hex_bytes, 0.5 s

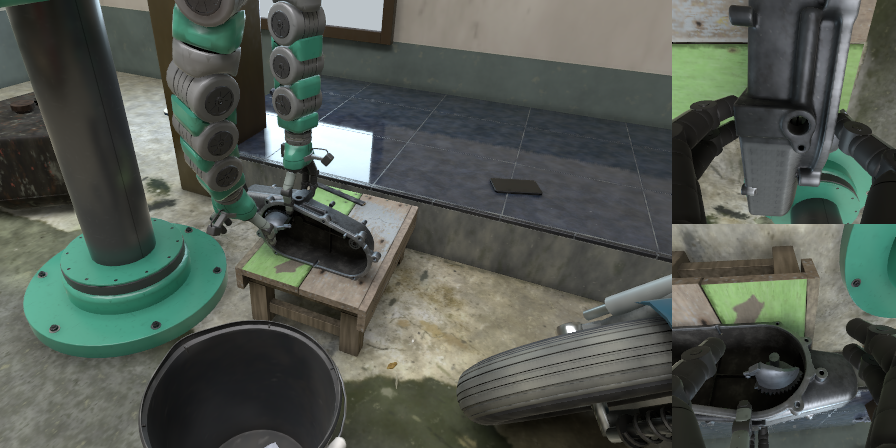R -178 569 815, 11 90 41, -93 -6 37, 100, tips 0 -59 146, 12 58 147, -12 58 147. L -72 546 930, 0 100 0, -41 0 -91, 72, tips 0 47 145, 12 -42 146, -12 -43 146. Camera 903, 2 55 83, 100 -3 0

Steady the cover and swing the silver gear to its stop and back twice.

80080080080080080034F80080080080080080080080080080280274E8008008005198008AF802800757802800765801
